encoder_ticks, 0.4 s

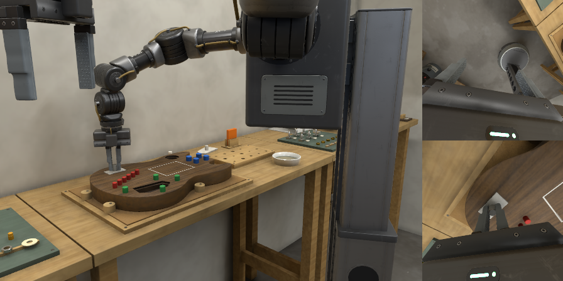R joints 88 13 -115 68 -66 7 33, 604 -170 78, 0 0 -100, -92 -40 0, 14. L joints 3 132 5 131 -65 36 140, 321 460 403, 0 0 -100, 0 -100 0, 110. Torso joints 834. Base. Camera 33 863 443, 23 -94 -24, -97 -23 -1
3049,2197,743,2820,1299,2132,2425,14,2079,3550,2110,3536,1312,2455,3642,110,834,0,0,2048

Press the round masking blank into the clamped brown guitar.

3055,2199,746,2828,1293,2133,2429,30,2079,3551,2111,3536,1312,2455,3642,110,835,0,0,2048
